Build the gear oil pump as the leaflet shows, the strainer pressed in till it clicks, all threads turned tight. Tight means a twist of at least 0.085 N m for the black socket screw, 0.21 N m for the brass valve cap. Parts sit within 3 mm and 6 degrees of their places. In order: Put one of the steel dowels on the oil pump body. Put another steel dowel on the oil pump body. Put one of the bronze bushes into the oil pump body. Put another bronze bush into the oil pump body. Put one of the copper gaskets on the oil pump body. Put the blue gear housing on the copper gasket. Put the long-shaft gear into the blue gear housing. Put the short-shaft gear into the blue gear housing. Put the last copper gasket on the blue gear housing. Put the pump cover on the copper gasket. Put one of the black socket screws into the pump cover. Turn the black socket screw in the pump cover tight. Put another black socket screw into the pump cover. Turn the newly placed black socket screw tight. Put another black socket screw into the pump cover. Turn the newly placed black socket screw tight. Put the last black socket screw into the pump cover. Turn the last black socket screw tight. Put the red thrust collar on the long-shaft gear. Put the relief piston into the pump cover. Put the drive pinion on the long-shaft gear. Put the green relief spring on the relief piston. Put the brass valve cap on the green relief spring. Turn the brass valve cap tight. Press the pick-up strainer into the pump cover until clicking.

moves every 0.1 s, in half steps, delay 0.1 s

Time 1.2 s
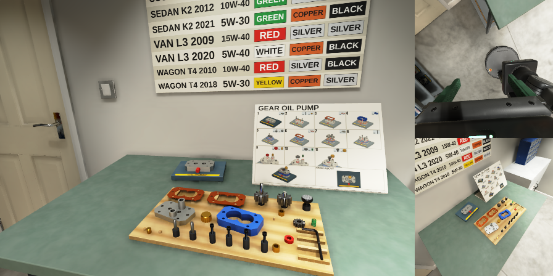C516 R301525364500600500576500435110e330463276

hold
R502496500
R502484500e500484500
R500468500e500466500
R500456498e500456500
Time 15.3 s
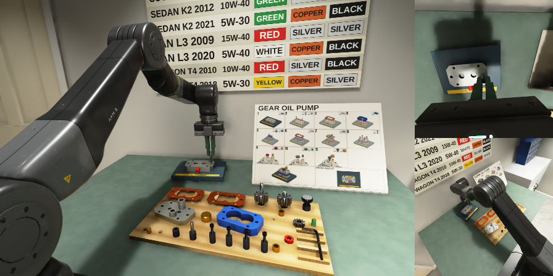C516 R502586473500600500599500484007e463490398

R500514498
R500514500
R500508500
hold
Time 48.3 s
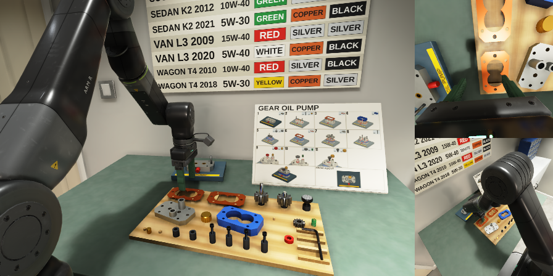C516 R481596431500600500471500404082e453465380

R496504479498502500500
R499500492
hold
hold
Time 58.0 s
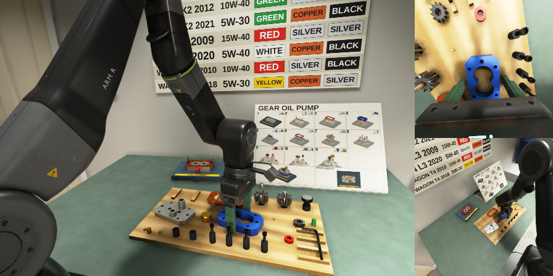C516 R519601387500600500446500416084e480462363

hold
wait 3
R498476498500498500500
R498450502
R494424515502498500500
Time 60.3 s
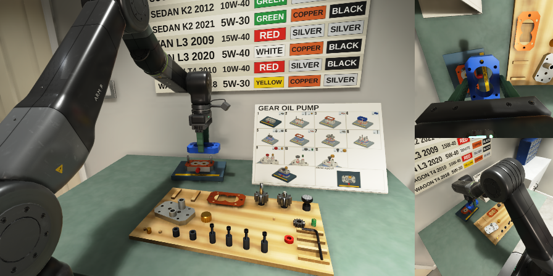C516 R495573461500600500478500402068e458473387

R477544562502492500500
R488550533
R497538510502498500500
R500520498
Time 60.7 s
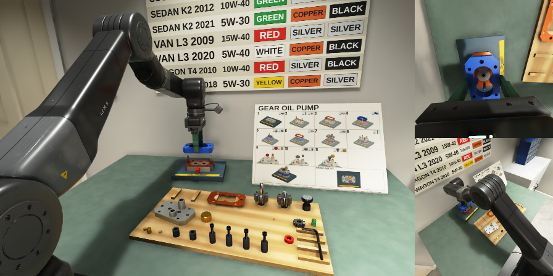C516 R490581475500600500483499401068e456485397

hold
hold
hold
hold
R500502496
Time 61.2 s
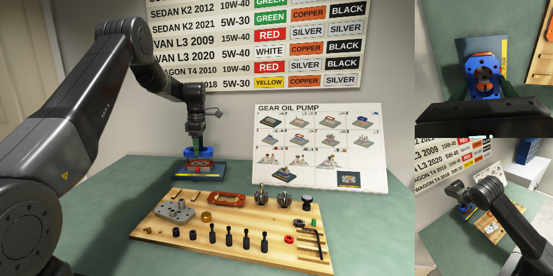C516 R491584475500600500484500401068e457487397

R500508496
R500514498
R500516498
R500522498
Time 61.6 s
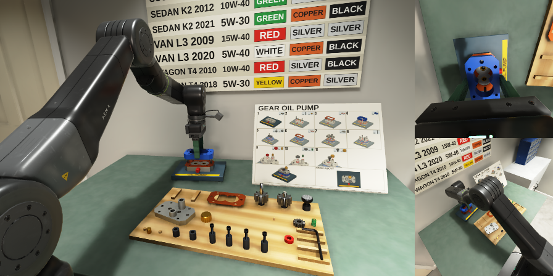C516 R491586475500600500484500401068e457488398

R500528498
R500526498
R500518498
R498508498
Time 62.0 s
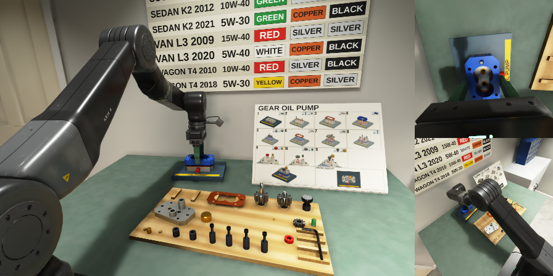C516 R491592475500600500484500401068e457490399

hold
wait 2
R500498498500500500510
hold
hold
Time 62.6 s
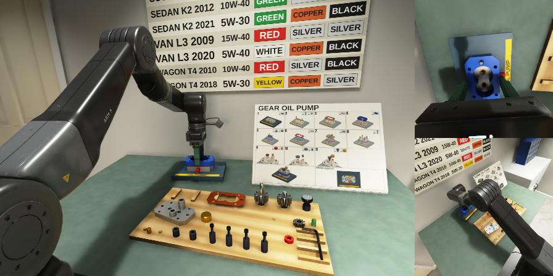C516 R491593475500600500484500401068e457491400

hold
hold
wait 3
R498476498
R500450496
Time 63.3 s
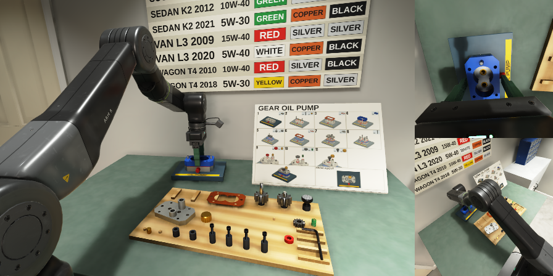C516 R491593475500600500484500401078e457491400

R505422490
R512410479500502500500
R529422457500504500500
R547444433500506500500
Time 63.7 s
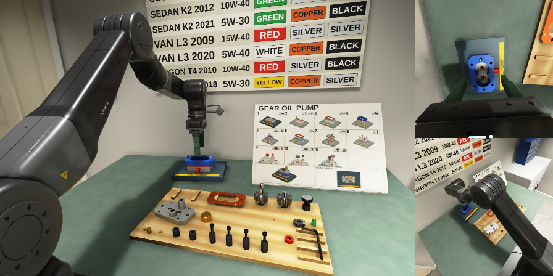C516 R492578473500600500483500401078e457483395

R559472418500506500500
R562490412500504500500
R562500410498506500500
R562500410498506500500
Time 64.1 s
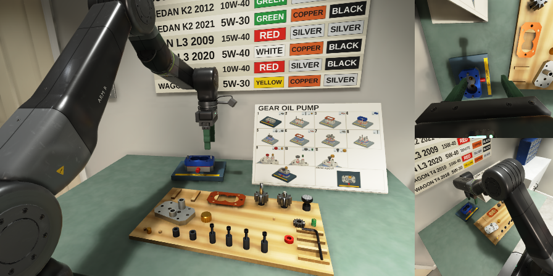C516 R504571457500600500480500402078e462472384

R562500410500506500500
R562502410500506500500
R562500410500506498500
R562500410498506498500
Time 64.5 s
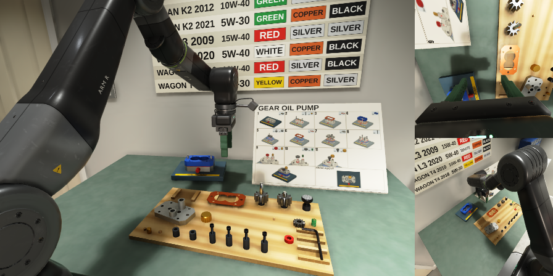C516 R517572438499600500475500403078e469465375

R560500410498504500500
R560504412500504500500
R555524417500506500500
R546544428
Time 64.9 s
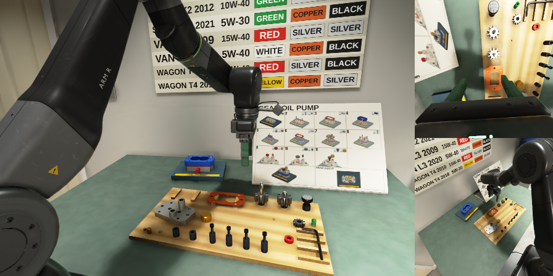C516 R531572418500600500472500404078e476461366

R528558459
R510564483500502498500
R498552496
R496534498
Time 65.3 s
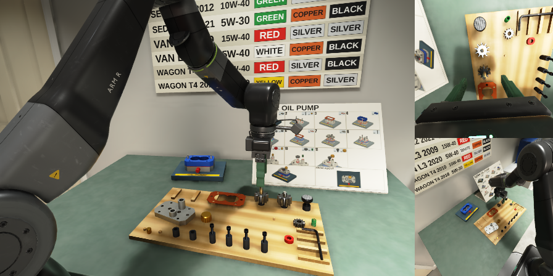C516 R538584409500600500469500405078e483465366

R498514498
R498504498
hold
hold
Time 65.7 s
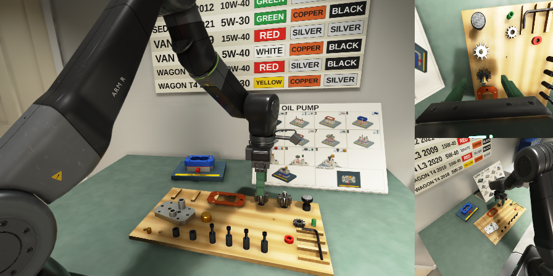C516 R538589408500600500469500405078e484467367

R498498500500500500460
R496496500500500500460
R496496500500500500460
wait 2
R498500498500500500460
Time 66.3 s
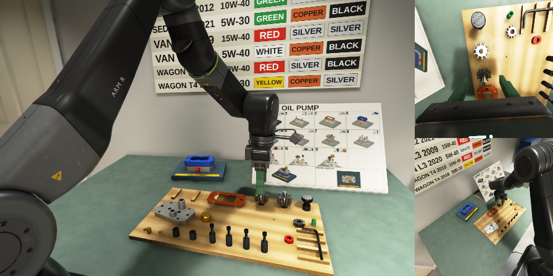C516 R538589408500600500469500405059e484467367

R498498498500500500462
hold
hold
hold
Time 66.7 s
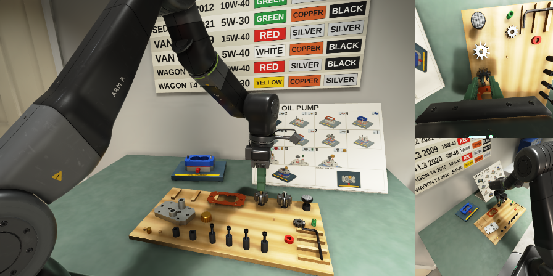C516 R538589408500600500469500405014e484467367

hold
R498478500
R496454502
R487430513
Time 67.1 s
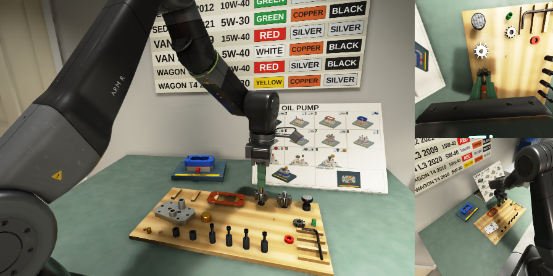C516 R538586409500600500469500405009e484466367

R475420528500498500500
R459438550500496500500
R445464569500494500500
R437480580500494500500
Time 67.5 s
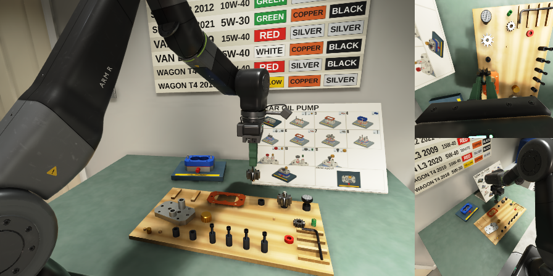C516 R531573417500600500471500404009e477461364

R435484582500494500500
R435484580
R435486580500496500500
R435486580500494500500
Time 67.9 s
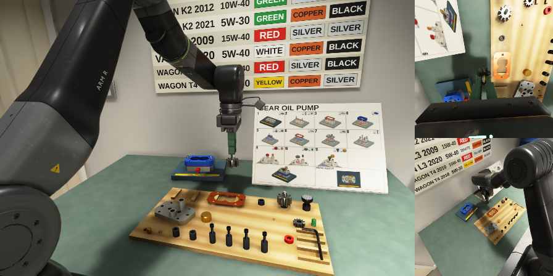C516 R518570435500600499474499403009e469463371

R435486580502494500500
R437486580502494500500
R437484580500494500500
R437486580500494500500
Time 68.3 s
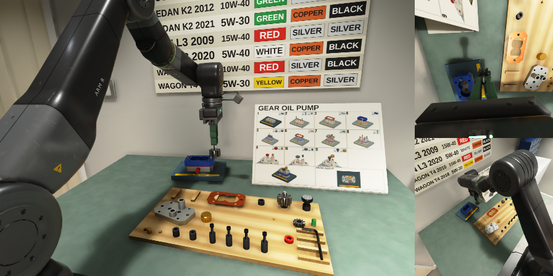C516 R504567452500600499479499402009e463467380

R437488580
R437496578502496500500
R442510574502494500500
R458534552
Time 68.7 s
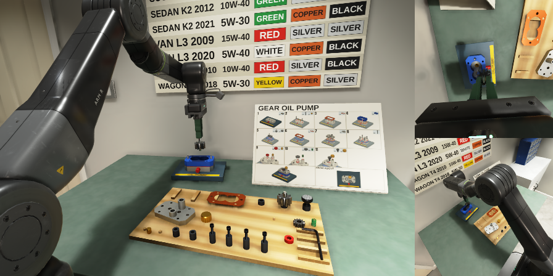C516 R491566470500600499482499402009e456475389

R477554526
R493550507
R498532500
R500514496
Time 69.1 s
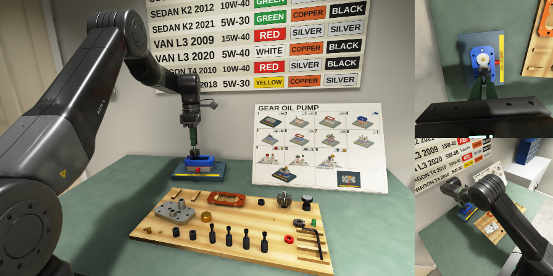C516 R486576476500600500484500401009e454483396

hold
hold
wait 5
R500502496
R500506496
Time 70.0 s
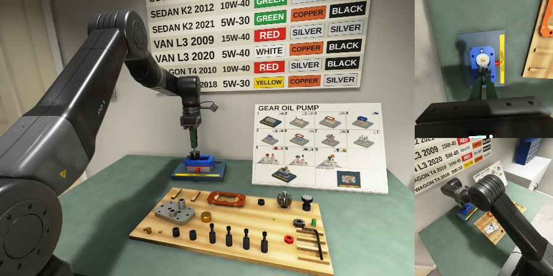C516 R487578476500600500484500401009e454484396

R500510496
R500510498
hold
hold
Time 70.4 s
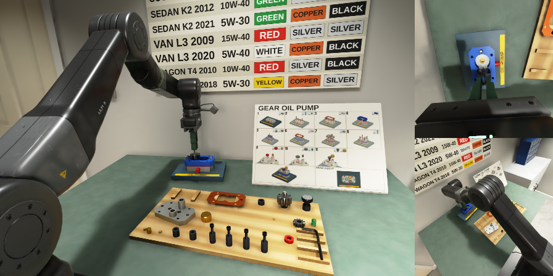C516 R487580475500600500484500401009e454485396

hold
R500508498
R500518498
R500520498
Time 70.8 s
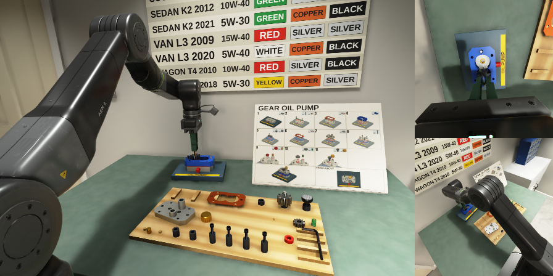C516 R487582476500600500484500401009e454485397

R498512498
R498504498
hold
hold
R500500498500502500513
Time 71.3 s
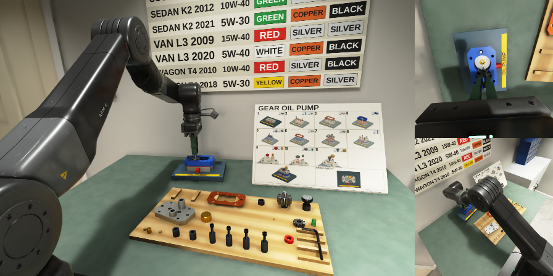C516 R487584475500600500484500401009e454486398

hold
hold
hold
hold
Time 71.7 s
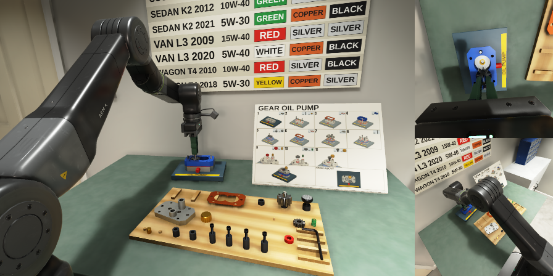C516 R487584475500600500483500402009e454487398

hold
hold
hold
R500476498500500500504
R500452496
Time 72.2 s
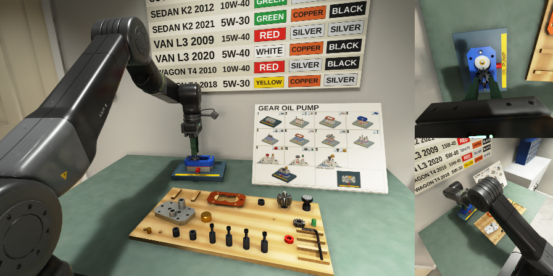C516 R487584475500600500483500402026e454487398

R503426492
R510416485
R530424465
R552448443
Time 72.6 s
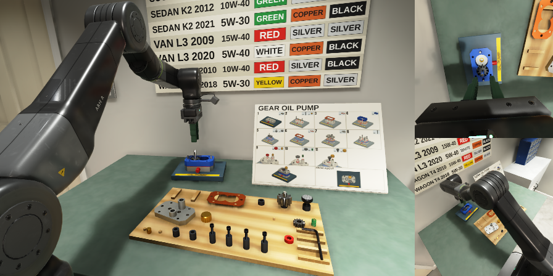C516 R488568473500600500483500401026e454480393

R566478431
R568502425
R568514423
R568516423
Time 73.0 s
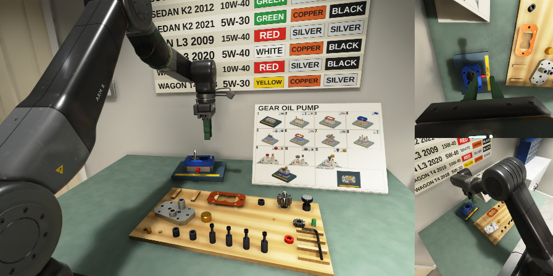C516 R503565459500600500483500401026e460471385

R568516423500500500500
R568516423
R568514423
R568514423
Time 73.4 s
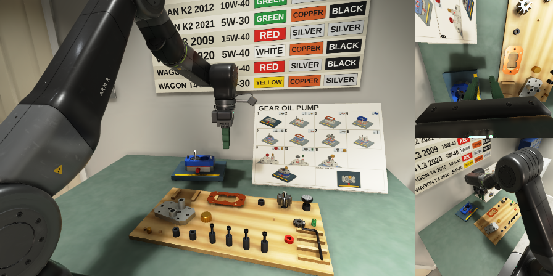C516 R518569442500600500483500401026e468467377

R568516423
R566516423
R566514425
R568514425
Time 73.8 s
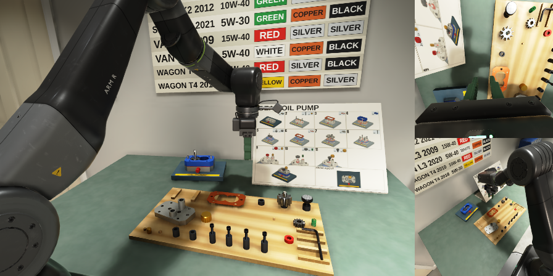C516 R533573425499600500483500402026e476465371

R568516423
R566520425
R559536434
R548552445
